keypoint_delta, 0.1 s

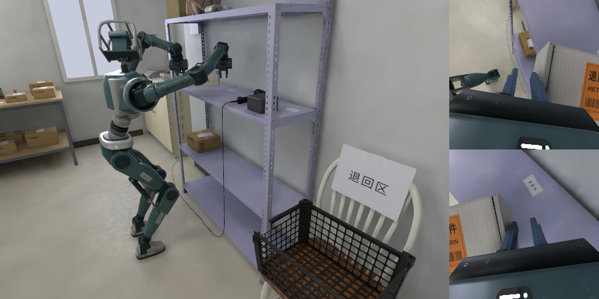R -14 265 1814, 2 84 54, 100 -1 -2, 27. L -288 263 1810, 0 83 55, 100 0 0, 27. Base. Camera 1406, -1 40 92, 100 3 0

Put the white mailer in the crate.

R495497503492501499501501501 L503499498503500500494500499 B500500500
